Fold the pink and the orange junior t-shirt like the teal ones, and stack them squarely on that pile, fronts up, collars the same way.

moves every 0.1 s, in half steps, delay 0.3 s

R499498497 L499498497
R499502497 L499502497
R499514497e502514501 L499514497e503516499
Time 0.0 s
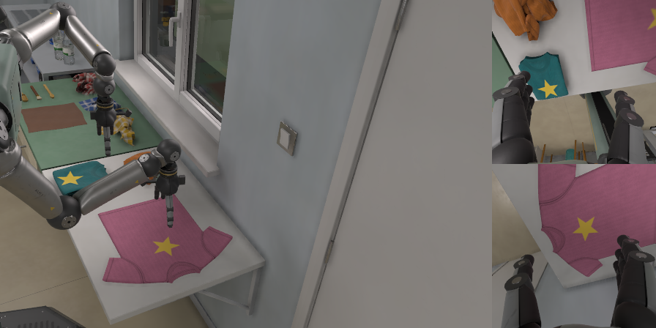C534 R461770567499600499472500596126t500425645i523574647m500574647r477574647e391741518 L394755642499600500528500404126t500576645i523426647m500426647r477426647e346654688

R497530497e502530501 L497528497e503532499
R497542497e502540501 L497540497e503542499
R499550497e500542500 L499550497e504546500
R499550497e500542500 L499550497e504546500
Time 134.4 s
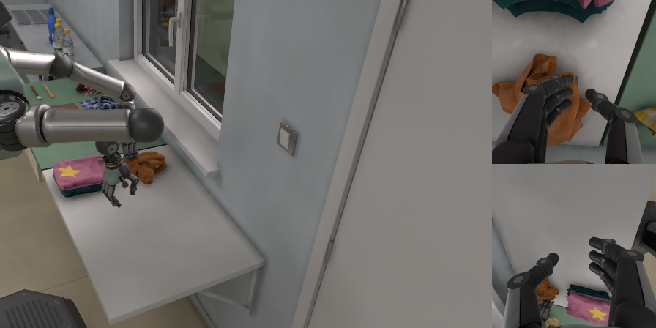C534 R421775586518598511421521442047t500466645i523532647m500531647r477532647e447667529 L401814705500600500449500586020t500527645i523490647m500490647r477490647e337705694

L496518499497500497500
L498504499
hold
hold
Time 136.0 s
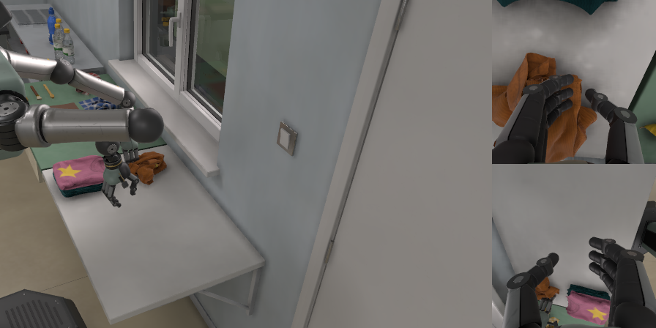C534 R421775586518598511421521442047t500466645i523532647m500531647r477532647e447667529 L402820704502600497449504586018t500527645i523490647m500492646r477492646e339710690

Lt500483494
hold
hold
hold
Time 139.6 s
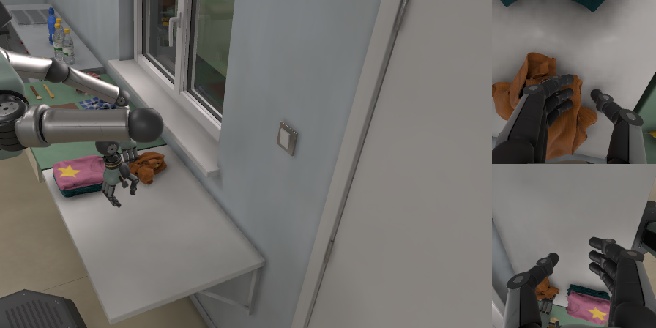C534 R421775586518598511421521442047t500466645i523532647m500531647r477532647e447667529 L402821704511599491449513585027t500536645i523490647m500492646r477492646e333711693

hold
L498504495t500485500
Lt500490500
Lt500493500
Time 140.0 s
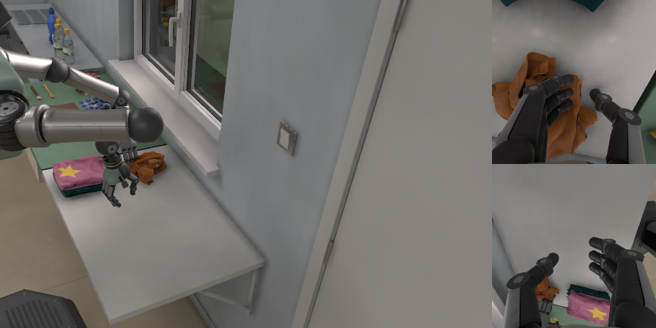C534 R421775586518598511421521442047t500466645i523532647m500531647r477532647e447667529 L403821704511599491449513585022t500531645i523490647m500492646r477492646e333711694

hold
hold
L499502497500500500500
hold
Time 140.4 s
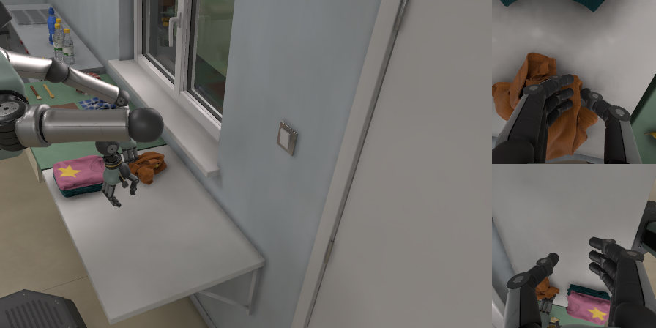C534 R421775586518598511421521442047t500466645i523532647m500531647r477532647e447667529 L403821704511599491449514585009t500519645i523490647m500492646r477492646e333711694

hold
hold
L497502497498500499500
L497504497494500498500
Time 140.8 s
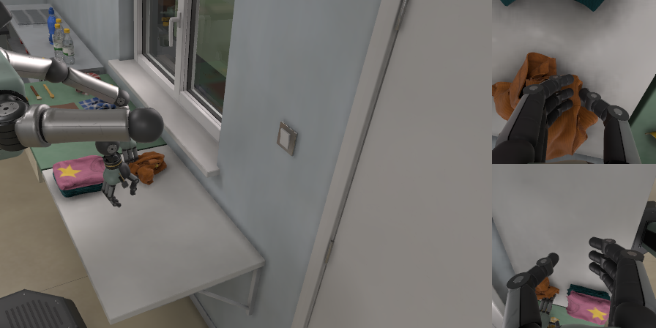C534 R421775586518598511421521442047t500466645i523532647m500531647r477532647e447667529 L403821704512599491449514585007t500517645i523490647m500492646r477492646e333711694

hold
hold
hold
L499506497
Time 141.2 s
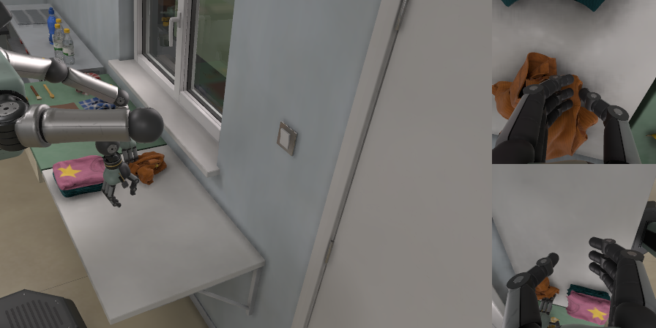C534 R421775586518598511421521442047t500466645i523532647m500531647r477532647e447667529 L403821704512599489449516585007t500517645i523490647m500492646r477492646e332711694

hold
hold
hold
Lt500482495m500506497
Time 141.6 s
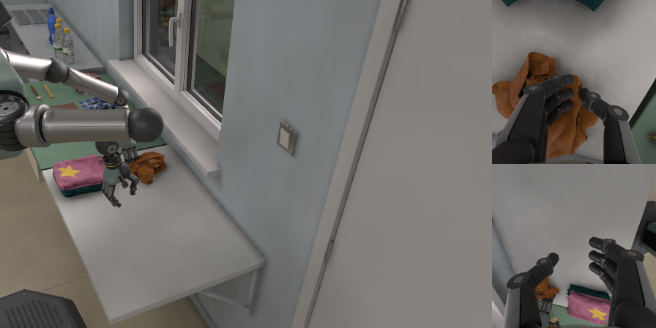C534 R421775586518598511421521442047t500466645i523532647m500531647r477532647e447667529 L403821704513599488449516585007t500516645i523490647m500492646r477492646e332711694

hold
L497504497
L497504497
hold
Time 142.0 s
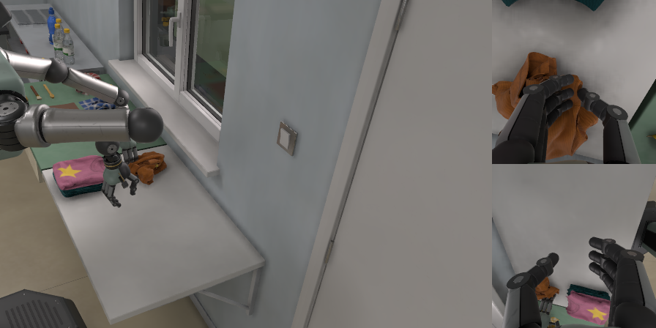C534 R421775586518598511421521442047t500466645i523532647m500531647r477532647e447667529 L403821704513599488449517585001t500511644i523491646m500493645r477493646e332711694

hold
hold
hold
hold
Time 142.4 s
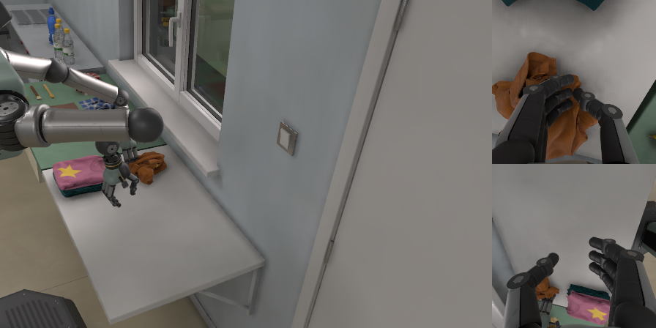C534 R421775586518598511421521442047t500466645i523532647m500531647r477532647e447667529 L403821704513598488449517585000t500507644i523491646m500491645r477492646e332711694

hold
L498500495
L498494495
L500488496501500503500
